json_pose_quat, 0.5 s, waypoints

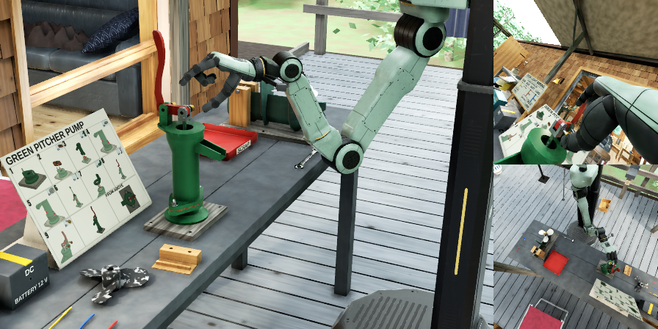R 530 520 1138, 57 55 -62, 45 42 79, 50, tips 19 9 149, 19 103 150, 8 53 90, -13 48 80. Base. Camera -402 2272 1761, 38 -84 -38, -91 -41 1
{"arm": {"position": [0.530, 0.520, 1.138], "rotation": [0.168, 0.357, 0.825, 0.404], "gripper": 0.050, "thumb": [0.019, 0.009, 0.149], "index": [0.019, 0.103, 0.150], "middle": [0.008, 0.053, 0.090], "ring": [-0.013, 0.048, 0.080]}, "base": [0.000, 0.000, 0.000]}

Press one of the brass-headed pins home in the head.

{"arm": {"position": [0.536, 0.533, 1.149], "rotation": [0.256, 0.263, 0.885, 0.285], "thumb": [0.019, 0.008, 0.149]}}
